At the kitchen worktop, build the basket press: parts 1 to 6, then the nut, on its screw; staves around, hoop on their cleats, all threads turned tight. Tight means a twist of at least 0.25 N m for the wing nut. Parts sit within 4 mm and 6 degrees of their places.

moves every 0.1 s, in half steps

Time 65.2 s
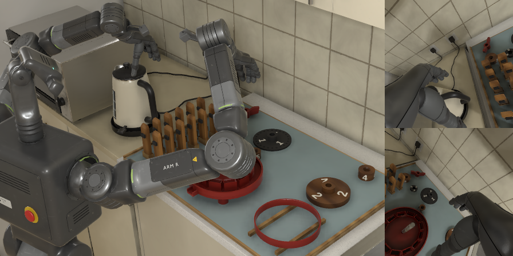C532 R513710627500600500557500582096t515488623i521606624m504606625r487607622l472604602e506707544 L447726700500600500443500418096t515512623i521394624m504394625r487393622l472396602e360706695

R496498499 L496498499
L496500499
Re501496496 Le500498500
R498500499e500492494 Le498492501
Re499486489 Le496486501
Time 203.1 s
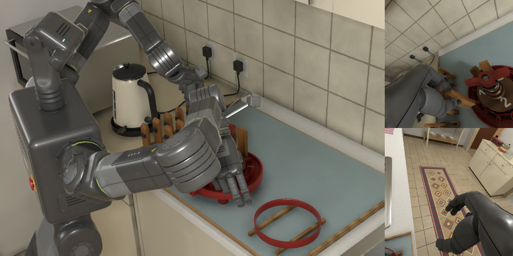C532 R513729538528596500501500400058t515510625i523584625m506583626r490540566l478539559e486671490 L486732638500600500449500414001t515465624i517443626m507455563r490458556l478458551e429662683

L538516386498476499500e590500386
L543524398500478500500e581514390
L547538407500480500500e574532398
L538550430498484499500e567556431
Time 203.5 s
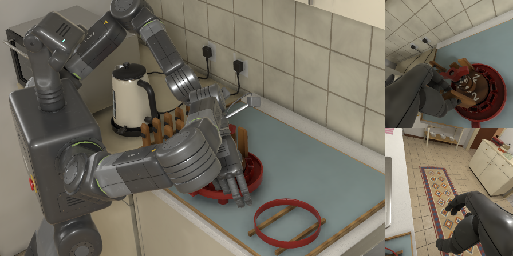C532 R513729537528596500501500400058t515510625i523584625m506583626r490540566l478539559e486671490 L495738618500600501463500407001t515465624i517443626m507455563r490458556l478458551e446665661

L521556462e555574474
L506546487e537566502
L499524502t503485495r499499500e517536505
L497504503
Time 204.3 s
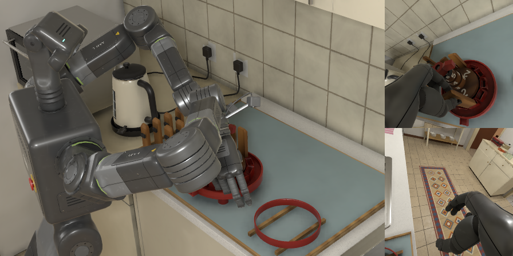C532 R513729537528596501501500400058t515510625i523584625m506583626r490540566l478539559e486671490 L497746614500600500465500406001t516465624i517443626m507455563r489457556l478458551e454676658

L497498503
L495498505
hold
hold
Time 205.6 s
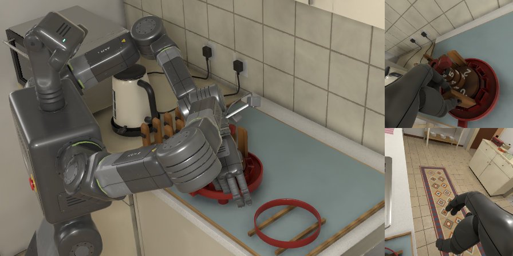C532 R513729538528596500501500400058t515510625i523584625m506583626r490540566l478539559e486671490 L498752616498600503469502405001t516465624i517443626m507455563r489457556l478458551e458685659

L497530503e511542505
L498532501e510548507
L498522501e507534504
hold
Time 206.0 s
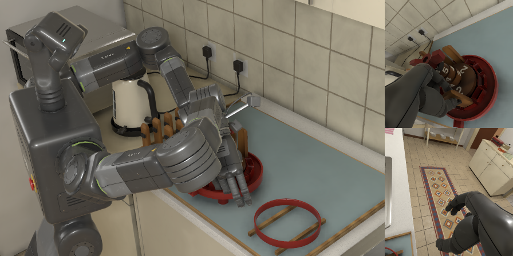C532 R513729538528596500501500400058t515510625i523584625m506583626r490540566l478539559e486671490 L498758616499600503469502405001t516465624i517443626m507455563r489457556l478458551e459693660

L498498501501500498500
hold
hold
Lt502493498i501508497
Lt499500500i500501500
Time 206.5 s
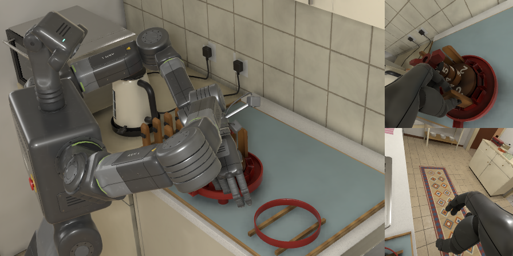C532 R513729538528596500501500400058t515510625i523584625m506583626r490540566l478539559e486671490 L498758616499600503469503405001t516465624i517443626m507455563r489457556l478458551e459693660

Lt500501500i500499500
Lt500501500i500498500
Lt501502500i500498500
Lt501502500i500497500
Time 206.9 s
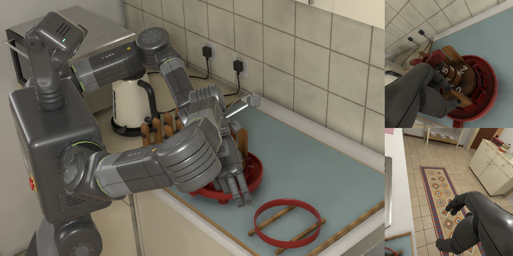C532 R513729538528596500501500400058t515510625i523584625m506583626r490540566l478539559e486671490 L498758616499600503469503405004t515467624i517441626m507455563r489457556l478458551e459693660

Lt500508500i499491500m500502503r500501504l501502503
Lt500513500i499487499m500503504l500501503
Lt499511500i499488499m500501507r501503504l501502505
Lm500500506r500501505l500501503
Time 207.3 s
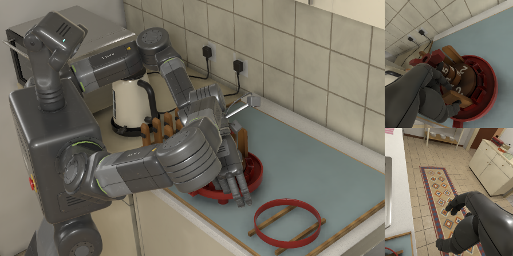C532 R513729538528596500501500400058t515510625i523584625m506583626r490540566l478539559e486671490 L498758616499600503469503405020t515479624i516429625m507458568r490459560l478460554e459693660

Lm500499506r500501505
Lr500500504l500500502
L496486501
L497466503
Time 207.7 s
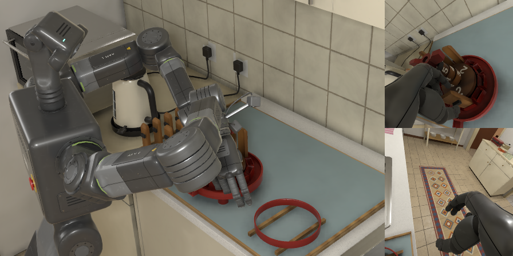C532 R513729538528596500501500400058t515510625i523584625m506583626r490540566l478539559e486671490 L498757616499600503469503405025t515481624i515426625m507457573r490460565l478460557e459693660

L497440510500496500500m500500501r500500501l501500502e487454503
L497418520498492499500e473416501
L496406536499488498500e458390503
L497402557499480496500l500501501e443384509
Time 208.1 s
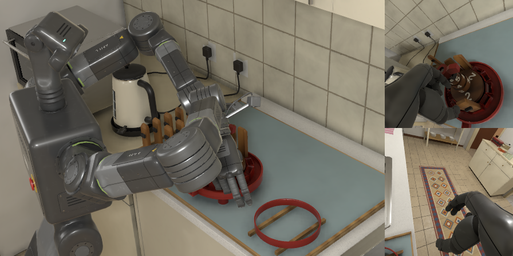C532 R513729538528596500501500400058t515510625i523584625m506583626r490540566l478539559e486671490 L498743619500600503473502404025t515481624i515426625m507457574r490460566l479460559e454679661

L497418578497472495500e442410521
L497448599498466493500e451452540
L497478609498462493500e466490555
L497494613500460494500e471504558
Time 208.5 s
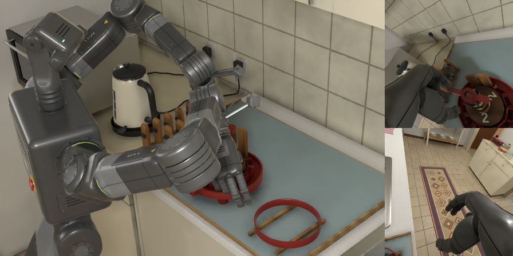C532 R513729538528596500501500400058t515510625i523584625m506583626r490540566l478539559e486671490 L498732637504600502495502400025t515481624i515426625m507457574r490460566l478461560e444667668

L497510613500458494500e472500548
L498528612500460492500e475500539
L497540607500460492500e479510538
L497548607502462492500e486526542
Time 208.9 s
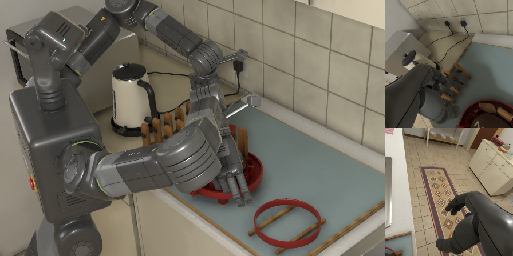C532 R513729538528596500501500400058t515510625i523584625m506583626r490540566l478539559e486671489 L498736659508600502523501403025t515481624i515426625m507457574r490460566l478461560e439668677

L497556609502462492500e492536543
L497558609502462492500
L497560607502460492500
L496558605504462493500
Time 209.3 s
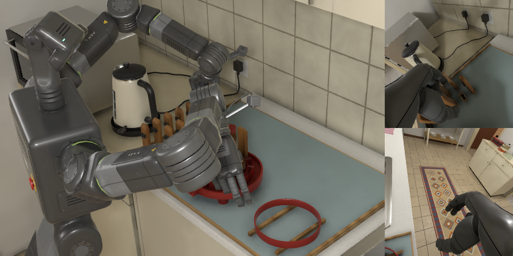C532 R513729538528596500501500400058t515510625i523584625m506583626r490540566l478539559e486671489 L498748680512599506548500412025t515481624i515426625m507457574r490460566l478461560e437676686

L497560593504466493500
L496562567504476495500
L498562539503486497500
L498556516501494498500
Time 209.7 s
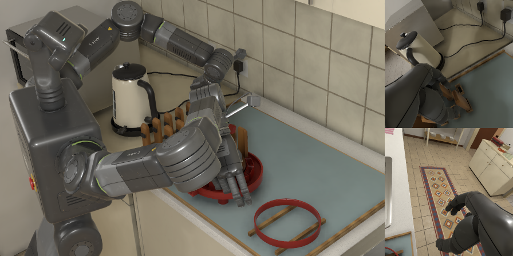C532 R513729538528596500501500400058t515510625i523584625m506583626r490540566l478539559e486671489 L498761695513599511563500422025t515481624i515426625m507457574r490460566l478461560e438685691

L497538503
L498518499
hold
hold
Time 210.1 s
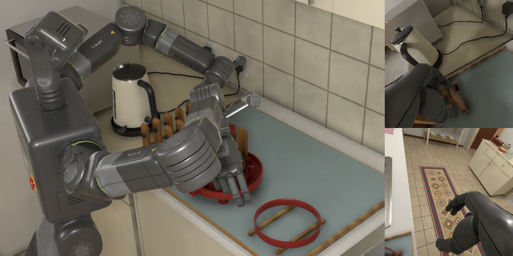C532 R513729538528596500501500400058t515510625i523584625m506583626r490540566l478539559e486671489 L498766696514598511564500423025t515481624i515426625m507457574r490460566l478461560e439688691

hold
hold
hold
L496496499
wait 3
Lt500495500i500504500
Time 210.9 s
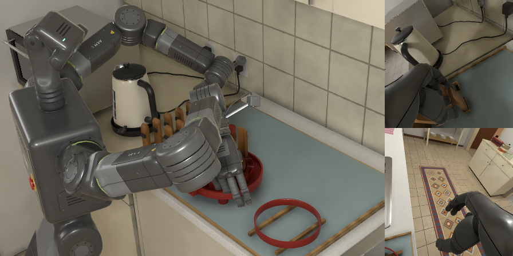C532 R513729538528596500501500400058t515510625i523584625m506583626r490540566l478539559e486671489 L497766696514598511564500423025t515481624i515426625m507457574r490460566l478461560e439688691

hold
Lt500495500i500504500
Lt500496500i500504500
Lt500496500
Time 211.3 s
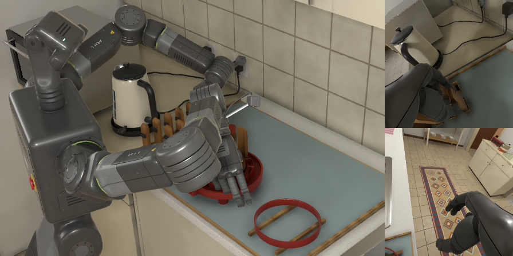C532 R513729538528596500501500400058t515510625i523584625m506583626r490540566l478539559e486671489 L497766696514598511564500423017t515475624i516430625m507457574r490460566l478461560e439688691

Lt500496500i500504500
Lt500498500i500501500
Lt500494498i500506498m500500498r500500498l501499499
Lt501488497i501512497m500500497r500500497l501500497
Lt501486496i502513496m500500497r500500497l501500497
L498488499i502513497m500500497r500500497l501500497
